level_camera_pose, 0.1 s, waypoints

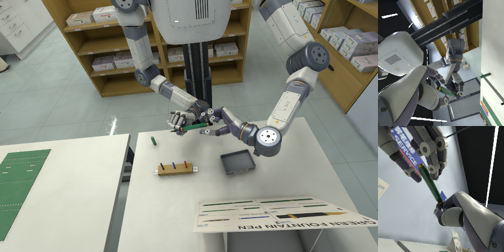R -121 557 422, -50 22 -84, -18 -97 -15, 0, tips 35 64 104, 21 42 63, 6 40 64, -10 38 59, -22 37 55. L -7 514 428, -98 20 5, -3 11 -99, 34, tips 15 -22 125, 24 -71 126, 6 -71 125, -10 -41 66, -21 -39 60. Base. Camera 755, -9 76 64, 99 11 0
R470639355450522416482403485000t500500500i500500500m500500500r500500500l500500500 L498628357402520505497511401034t500500500i500500500m500500500r500500500l500500500 B500500500

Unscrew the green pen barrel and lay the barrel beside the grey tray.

R470639355453522415482403485000t496517478i499500501l501500500 L498628357402522501495483402034t499501500m501499500
